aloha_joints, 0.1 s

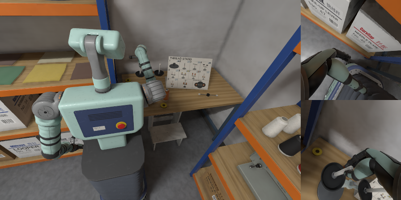R joints 48 20 1 102 61 -140 79, 570 -251 1022, 0 1 -100, 96 -27 0, 5, tips 12 30 104, 20 47 105, 6 49 105. L joints -10 18 -5 53 94 -47 31, 195 262 505, 6 -90 -43, -42 -42 81, 81, tips 13 10 103, 18 -89 104, 3 -89 105. Torso joints 263. Base. Camera -460 -79 1657, 69 -19 -70, -21 -98 6
[-0.179, 0.312, -0.096, 0.926, 1.640, -0.814, 0.534, 1.00, 0.013, 0.010, 0.103, 0.018, -0.089, 0.104, 0.003, -0.089, 0.105, 0.843, 0.348, 0.015, 1.779, 1.058, -2.436, 1.386, 0.06, 0.012, 0.030, 0.104, 0.020, 0.047, 0.105, 0.006, 0.049, 0.105, 0.263, 0.000, 0.000, 0.000]

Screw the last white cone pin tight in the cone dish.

[-0.175, 0.310, -0.094, 0.917, 1.643, -0.814, 0.528, 1.00, 0.013, 0.010, 0.103, 0.018, -0.089, 0.104, 0.003, -0.089, 0.105, 0.907, 0.165, 0.056, 1.695, 0.798, -2.676, 1.762, 0.00, 0.014, 0.042, 0.100, 0.019, 0.040, 0.102, 0.005, 0.043, 0.102, 0.264, 0.000, 0.000, 0.000]
